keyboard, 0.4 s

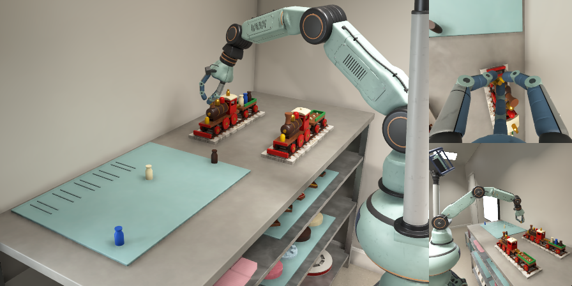R -18 496 1598, -43 90 7, -33 -23 92, 13, tips 0 -15 147, 10 6 145, -15 9 147. Base. Camera 683, 0 39 92, 100 -1 0

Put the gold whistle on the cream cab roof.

> d91 r7 w7 k3 q8 x13
